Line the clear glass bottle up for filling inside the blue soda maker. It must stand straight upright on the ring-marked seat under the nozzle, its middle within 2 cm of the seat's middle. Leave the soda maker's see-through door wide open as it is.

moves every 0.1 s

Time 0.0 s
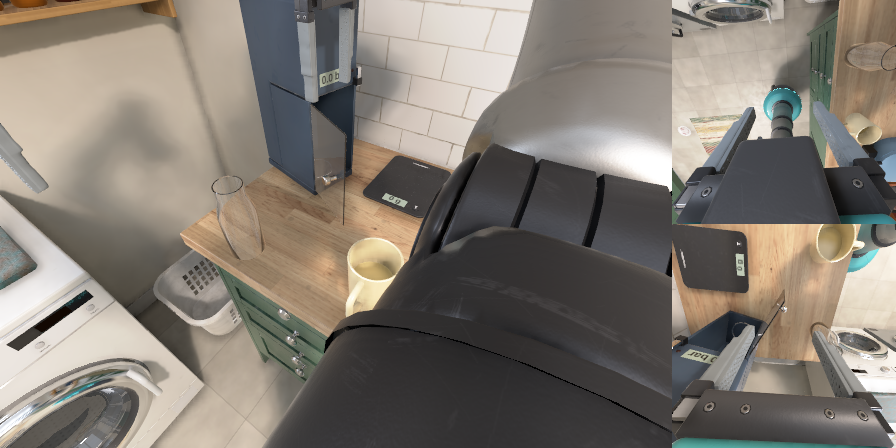C546 R496546368500600499445500416080e550500330 L425543294500600499554500584080e416496228

hold
R499502499502497500500
R497505499505493499500
R495509498509489498500
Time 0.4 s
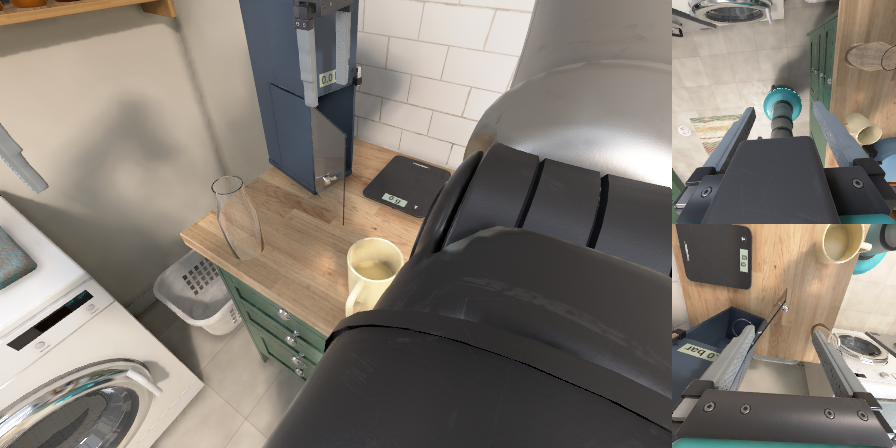C546 R495548367501600505452505413080e551501330 L425543294500600499554500584080e416496228

R493512497512485498500
R492514497514482498500
R490516498515480498500
R489516499516480497500
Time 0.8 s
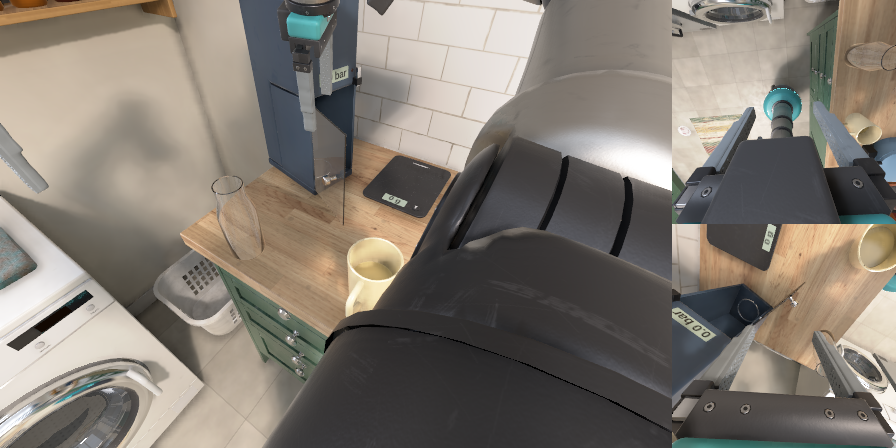C546 R491554366500596527478526406080e555506331 L425543294500600499554500584080e416496228

R488516500517479497500
R486516501517479497500
R486515503516480496500
R485515504516479496500
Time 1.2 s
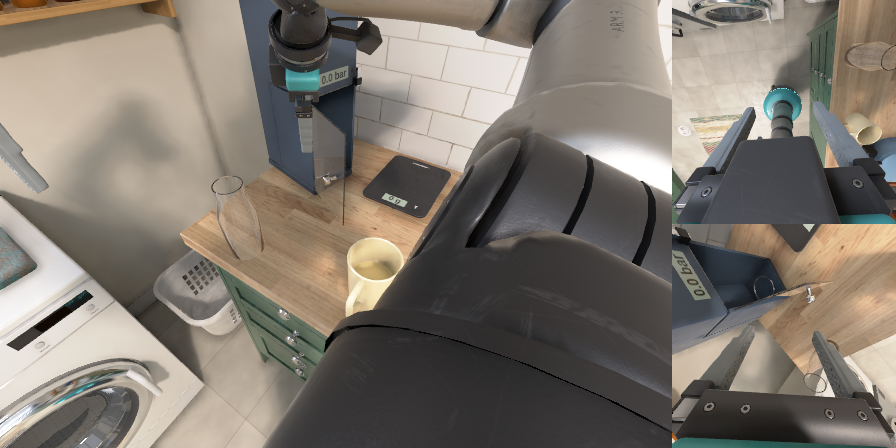C546 R485561367493587550510550414080e557514332 L425543294500600499554500584080e416496228

R484515505517479496500
R484515506517479495500
R484514507516480495500
R483513508516480495500
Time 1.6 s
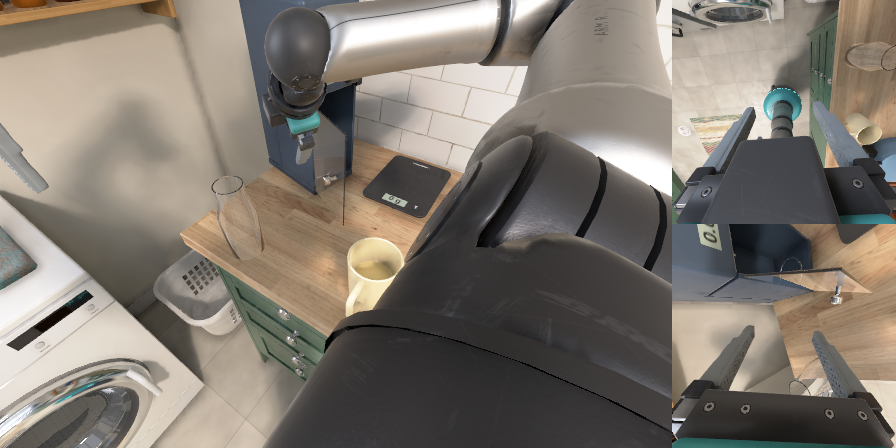C546 R478568370480573566538568437080e557516332 L425543294500600499554500584080e416496228

R483511508517479495500
R484510508517479494500
R485508507516480494500
R486507504516480494500
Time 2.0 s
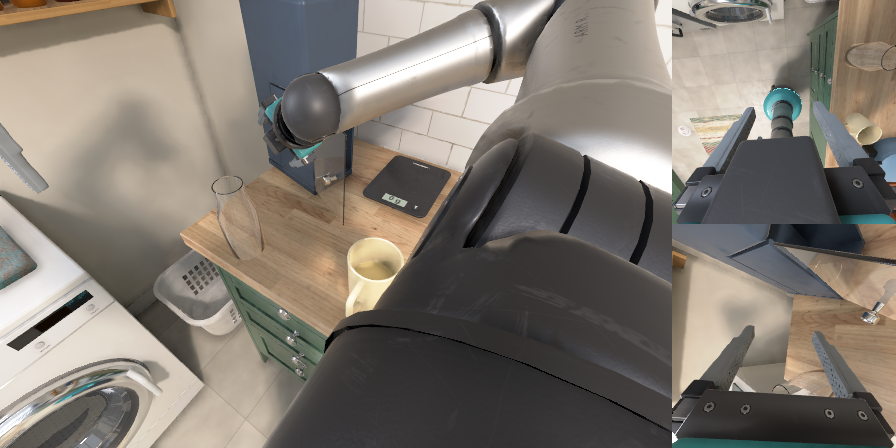C546 R471572373464558573559575471080e557516332 L425543294500600499554500584080e416496228

R487505502517480494500
R489504499518480493500
R491503496517480493500
R492502493517480494500
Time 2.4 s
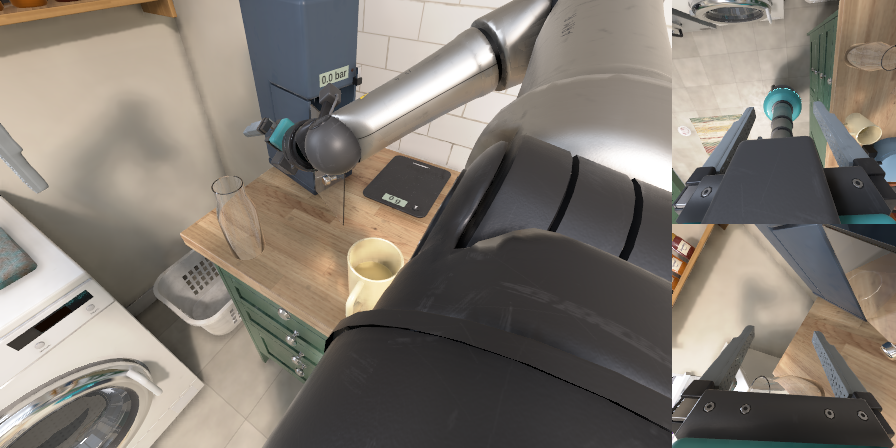C546 R467574372446543572570570511080e557514331 L425543294500600499554500584080e416496228

R493501492518480494500
R494501489518481494500
R495501487518481494500
R495501485518481494500
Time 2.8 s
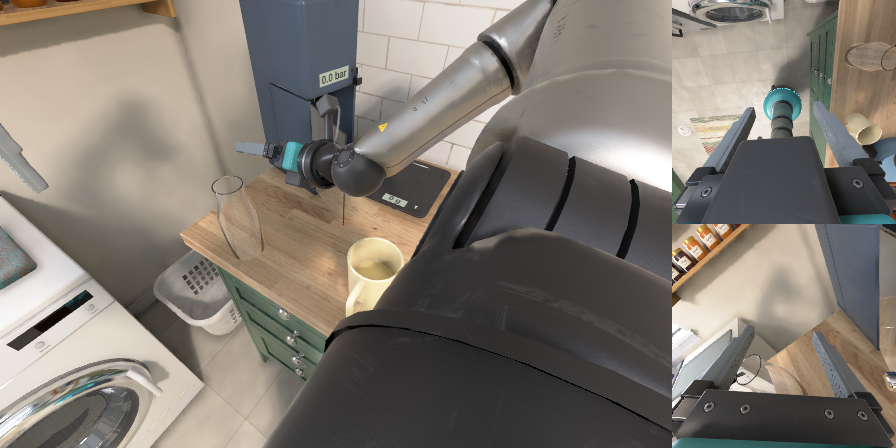C546 R465574367431531565568558544080e558512331 L425543294500600499554500584080e416496228

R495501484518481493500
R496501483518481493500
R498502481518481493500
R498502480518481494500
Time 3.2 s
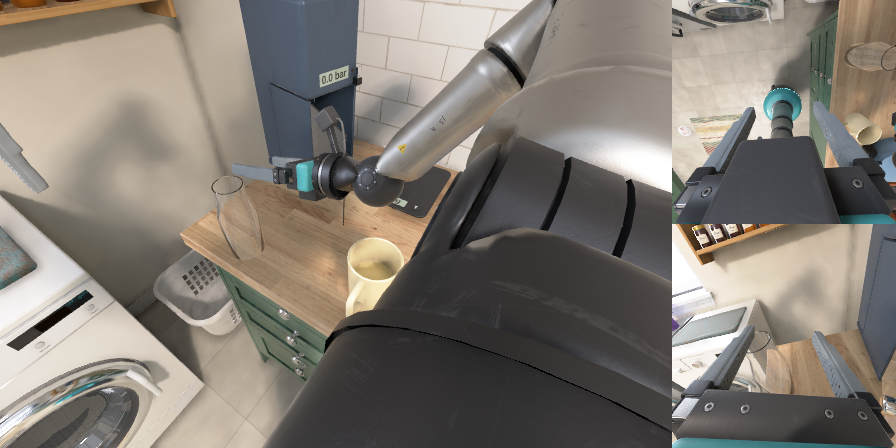C546 R463575359415523548553531579080e558510330 L425543294500600499554500584080e416496228

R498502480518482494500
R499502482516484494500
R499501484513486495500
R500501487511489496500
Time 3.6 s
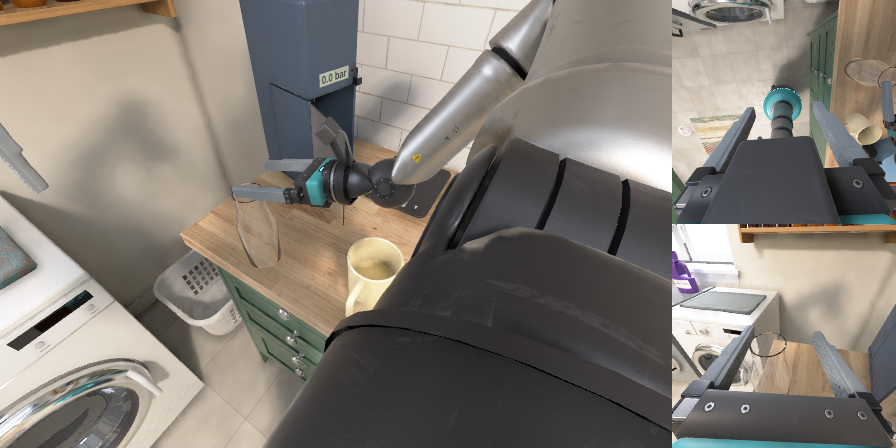C546 R463576351408521532534507594080e558509330 L425543294500600499554500584080e416496228

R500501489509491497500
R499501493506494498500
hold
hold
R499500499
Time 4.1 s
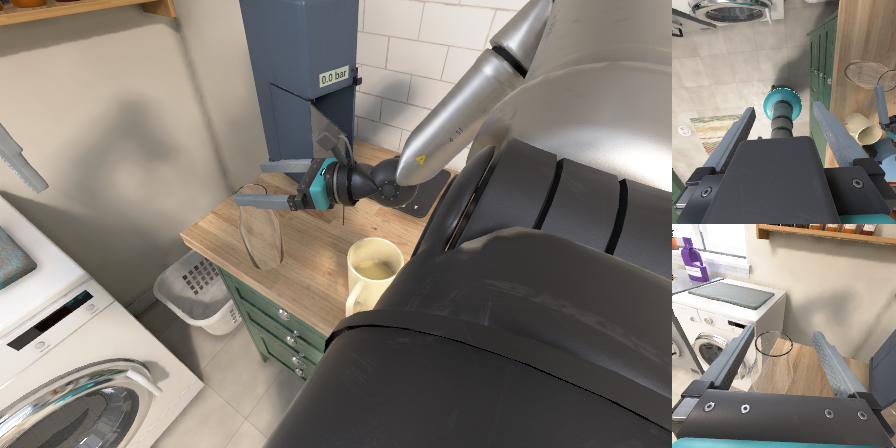C546 R462576349406521527528500596080e557508330 L425543294500600499554500584080e416496228

R494503496
R488507493499500500500
R488513495
R491518499
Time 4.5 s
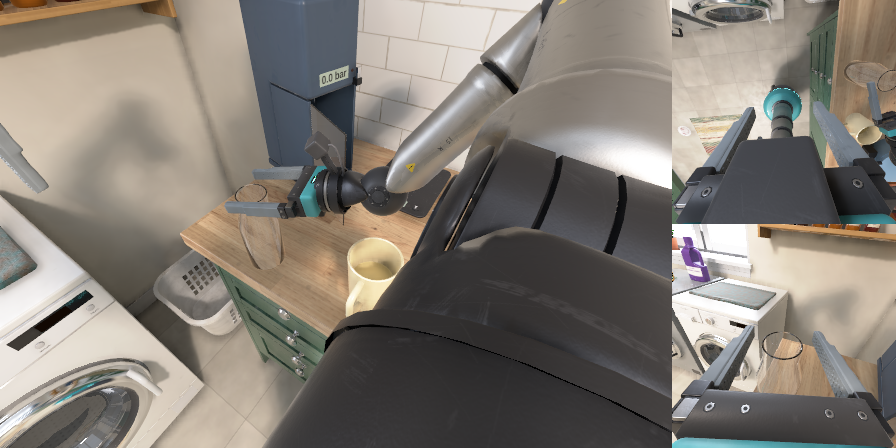C546 R459580347406521527528500596080e558514331 L425543294500600499554500584080e416496228

R494517501
R496513501
R498507501
hold
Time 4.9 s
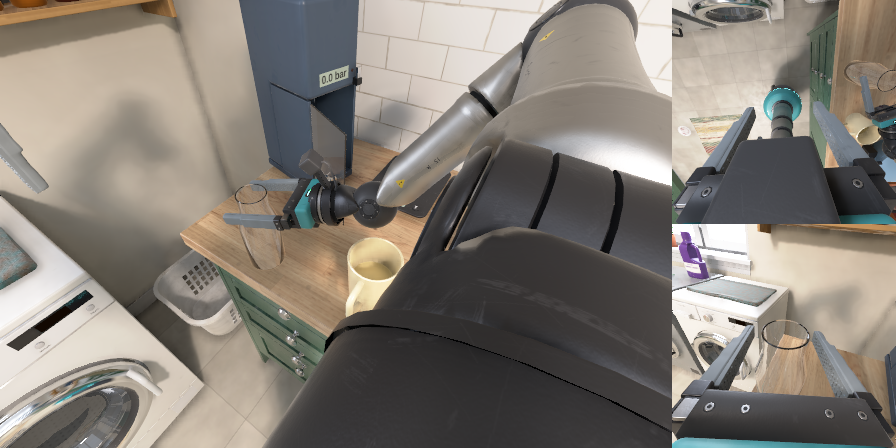C546 R457585347406521527528500596080e558522333 L425543294500600499554500584080e416496228

hold
R500500500500500500460
hold
hold
hold
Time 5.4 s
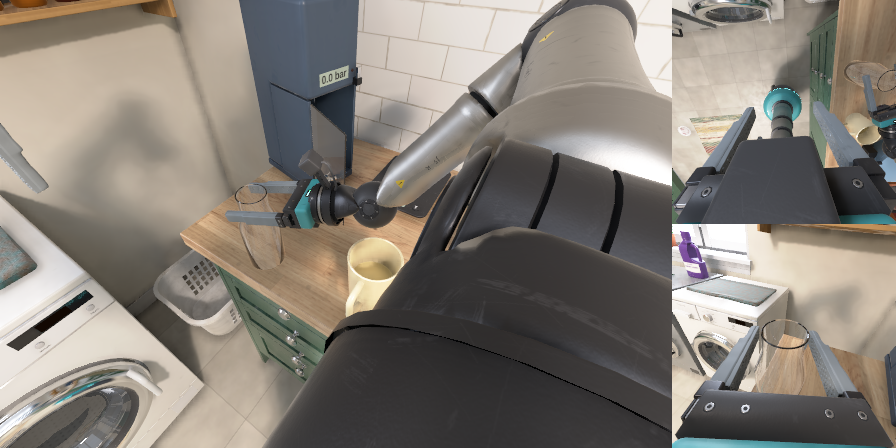C546 R457585347406521527528500596062e558522333 L425543294500600499554500584080e416496228

hold
hold
R500499500
R500493500
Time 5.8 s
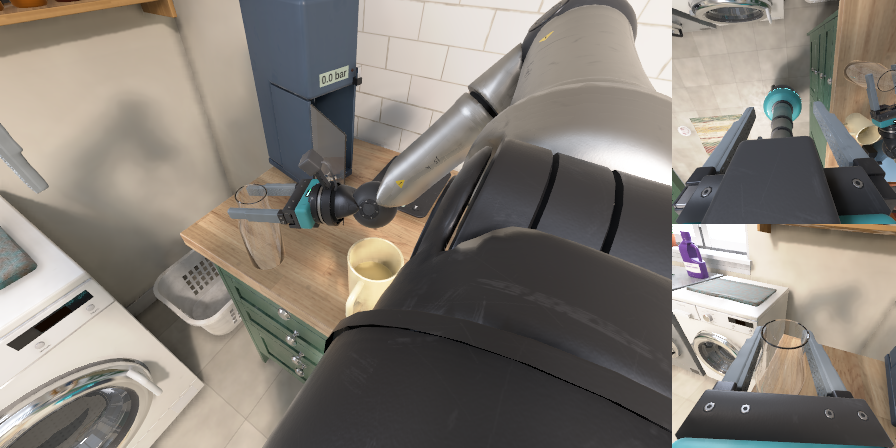C546 R457585347406521527528500596052e558522333 L425543294500600499554500584080e416496228

R500486500
R499481500
R500480500
R500487500
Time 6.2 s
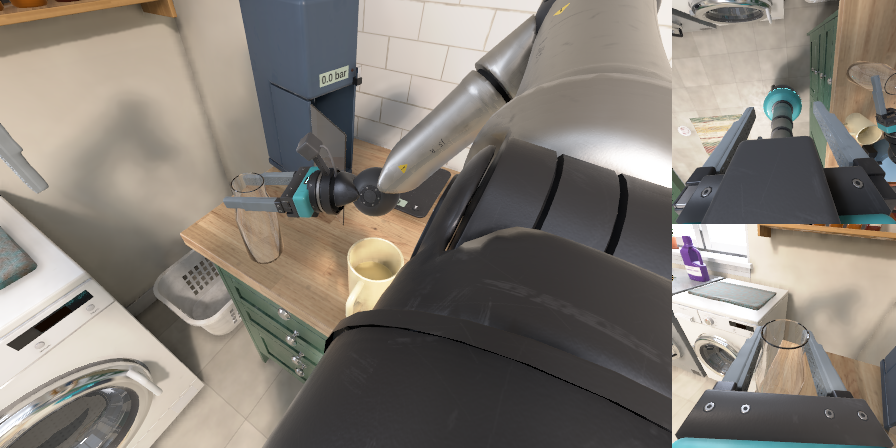C546 R456579347406521527528500596052e558515331 L425543294500600499554500584080e416496228

hold
hold
hold
R510499499500501500500
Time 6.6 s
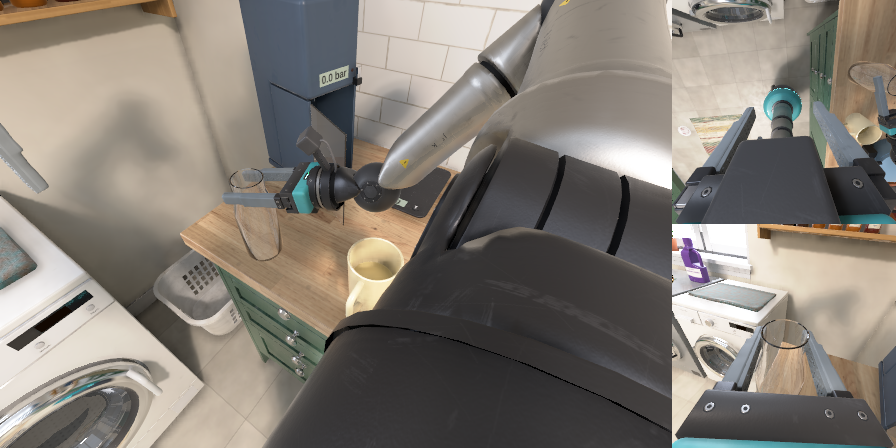C546 R456577347406521527528500596052e558514331 L425543294500600499554500584080e416496228

R522498499500502500500
R534497499500504500500e495473494
R543497500500505500500e495471492
R547497501500505500500
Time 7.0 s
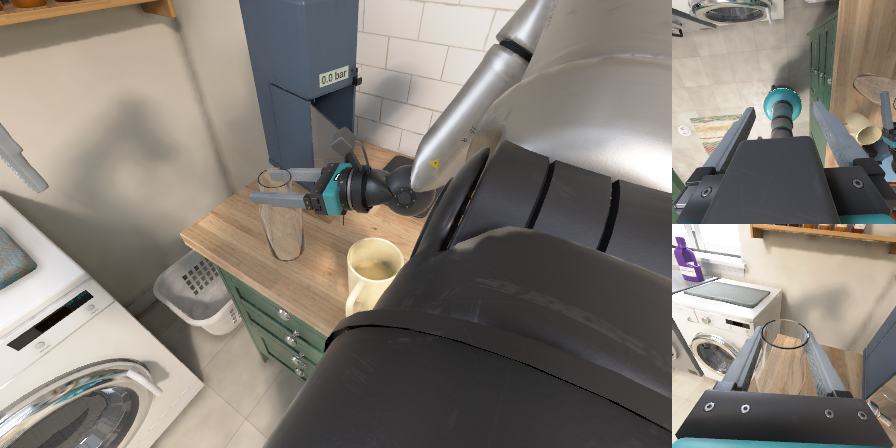C546 R471577347408521532533500594052e556503328 L425543294500600499554500584080e416496228

R549497502500506501500
R550498505500507500500
R549499509500507500500
R549500514500508500500
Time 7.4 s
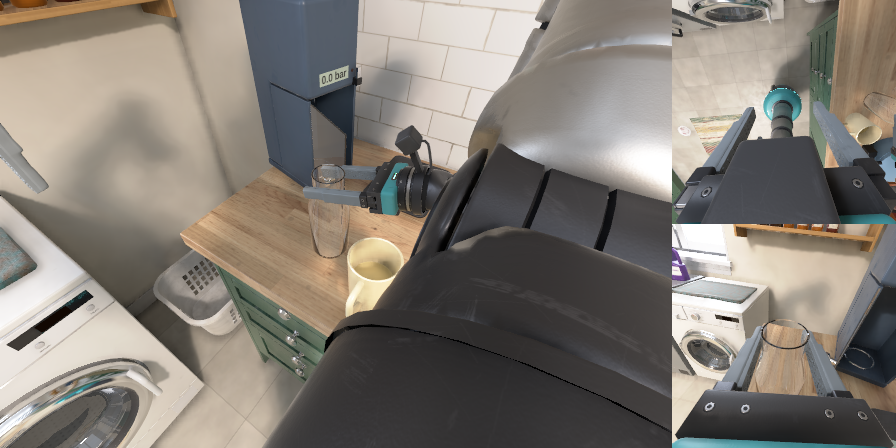C546 R492575349411521541542501591052e556496325 L425543294500600499554500584080e416496228

R547500519500509500500
R542500527500510500500
R537501535501510500500
R526502543501510500500
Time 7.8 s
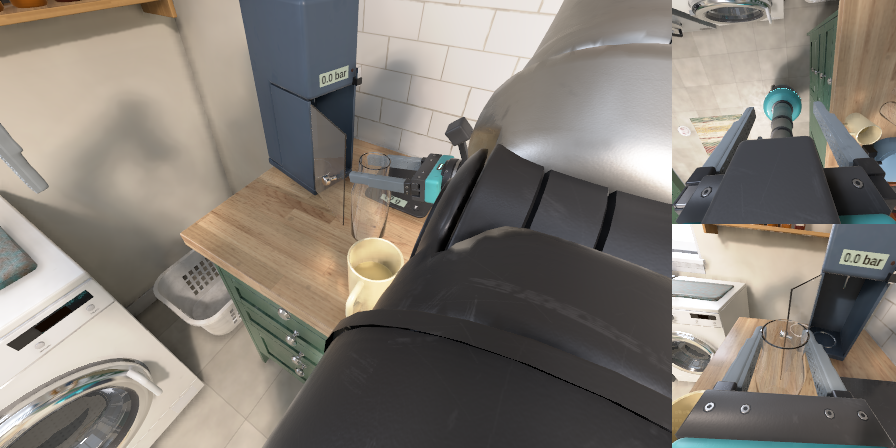C546 R511576360418521553554500584052e557495324 L425543294500600500554500584080e416496228

R514503548500511500500
R502503550500510500500
R493503549500509500500
R487503545500508500500
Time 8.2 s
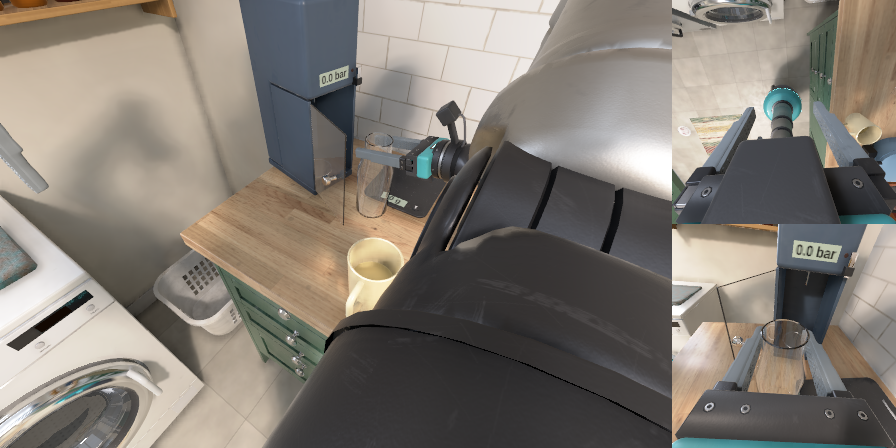C546 R513577382426521564565500576052e558499326 L425543294500600500554500584080e416496228

R484503539499506500500
R484503532499505500500
R486502527500504500500
R488502520500503500500
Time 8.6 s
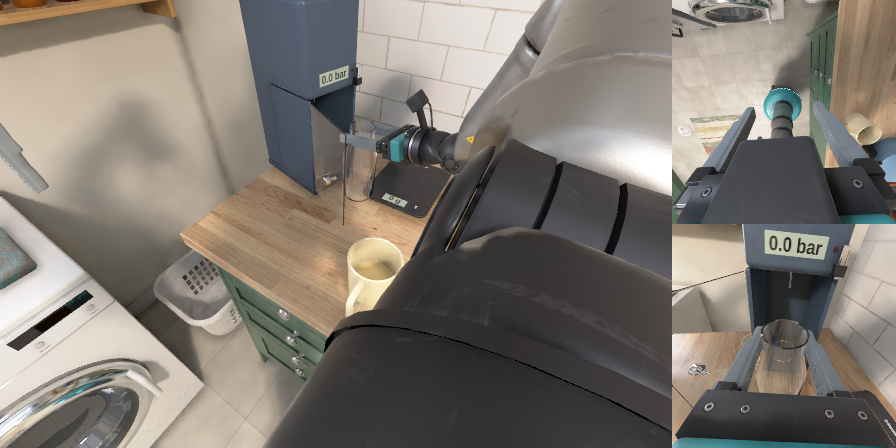C546 R507579397431521569571501571052e558505328 L425543294500600500554500584080e416496228

R491501514500502500500
R495500507
hold
hold
hold
